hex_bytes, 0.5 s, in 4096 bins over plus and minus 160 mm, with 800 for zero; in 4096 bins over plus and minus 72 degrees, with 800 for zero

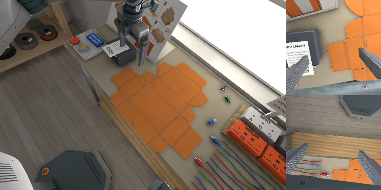R 108 410 -94, 0 100 0, -63 0 78, 128. L -6 475 458, 0 100 0, 63 0 -78, 128. Base. Camera 601, 8 88 46, 100 -9 0

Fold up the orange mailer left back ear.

7FE7F98037FD80080000080280680080380080000085B34C860
